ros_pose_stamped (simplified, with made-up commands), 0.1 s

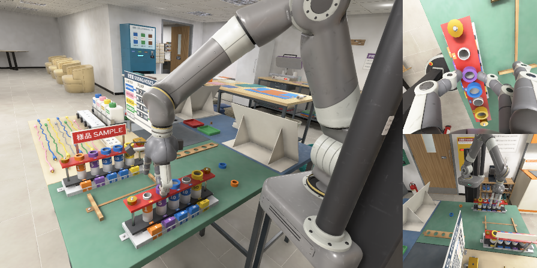R 285 445 938, 0 0 -100, 100 5 0, 31, tips 0 -29 175, 30 100 174, 0 26 177, -30 94 176. Base. Camera -275 549 1347, 86 -35 -37, -35 -94 8
pose: {position: {x: 0.2850, y: 0.4446, z: 0.9383}, orientation: {x: -0.688, y: -0.726, z: 0.000, w: 0.001}}
gripper: {position: 0.0312}
thumb: {thumb_x: 0.0000, thumb_y: -0.0287, thumb_z: 0.1754}
index: {index_x: 0.0303, index_y: 0.1005, index_z: 0.1743}
middle: {middle_x: 0.0000, middle_y: 0.0259, middle_z: 0.1773}
ring: {ring_x: -0.0303, ring_y: 0.0940, ring_z: 0.1760}
base: {forward: 0.0000, left: 0.0000, turn_left: 0.000}

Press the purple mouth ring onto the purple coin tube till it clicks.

pose: {position: {x: 0.2849, y: 0.4449, z: 0.9422}, orientation: {x: -0.688, y: -0.726, z: 0.001, w: 0.001}}
gripper: {position: 0.0358}
thumb: {thumb_x: 0.0000, thumb_y: -0.0311, thumb_z: 0.1754}
index: {index_x: 0.0303, index_y: 0.1012, index_z: 0.1740}
middle: {middle_x: 0.0000, middle_y: 0.0294, middle_z: 0.1773}
ring: {ring_x: -0.0303, ring_y: 0.0941, ring_z: 0.1759}
base: {forward: 0.0000, left: 0.0001, turn_left: -0.001}
